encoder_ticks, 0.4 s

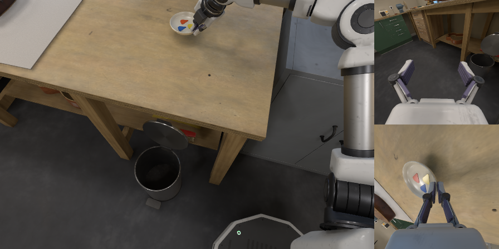R joints 161 51 74 -58 -56 112, 562 -680 982, 39 -24 -89, -76 46 -45, 5. L joints 140 55 120 102 -41 -17, 578 322 849, 79 -59 -17, -61 -76 -22, 96. Torso joints 473. Camera 421 -56 1528, 12 -43 -89, -96 -27 0
3884,2623,2888,1392,1406,3325,5,3639,2671,3414,3204,1576,1854,96,473

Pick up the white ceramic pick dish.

3884,2616,2884,1401,1403,3321,0,3639,2672,3413,3203,1576,1855,96,473
